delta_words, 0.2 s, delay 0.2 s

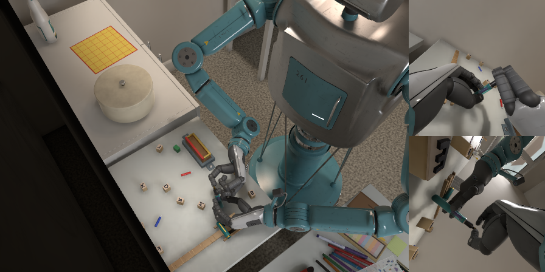R 8 908 414, -83 7 -56, 52 -27 -81, 5, tips 17 33 106, 18 62 108, 6 43 74. L 32 974 408, -64 23 73, 70 -20 68, 8, tips 13 -40 122, 25 -61 126, 7 -64 126. Base. Camera 1020, -1 84 55, 100 2 0

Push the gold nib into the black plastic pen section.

R up 2 close 2t500502500i500497500m500500500 L right 1 down 3 tipaway 0 close 8t502478489i498512496m499515494
